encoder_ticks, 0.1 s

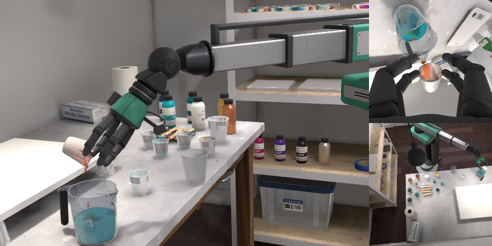R joints -95 165 185 -1 -47 -55, -29 993 190, -5 68 -74, -86 35 37, 44, tips 18 -31 146, 18 30 146, -18 31 147, -18 -31 146. Torso joints 841. Camera -1006 1162 511, 90 -34 -26, -37 -93 -5
971,165,185,2040,1508,1418,44,18,-31,146,18,30,146,-18,31,147,-18,-31,146,841

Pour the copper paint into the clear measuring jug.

971,162,182,2035,1519,1324,45,18,-31,146,18,30,146,-18,15,143,-18,-14,142,841
